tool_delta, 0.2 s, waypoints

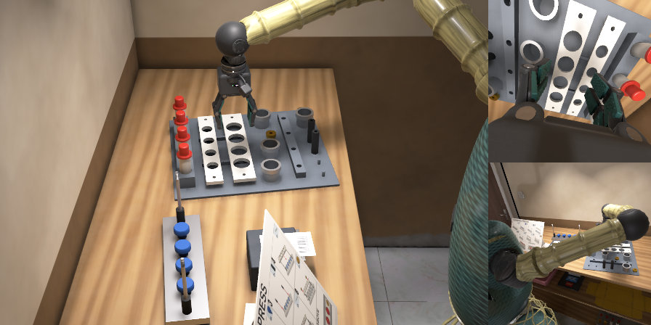R -40 952 1514, 0 100 2, -99 0 -14, 72. Base. Camera 1088, -1 59 81, 100 2 0

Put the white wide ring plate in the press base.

R475492516500503500500 B500500500
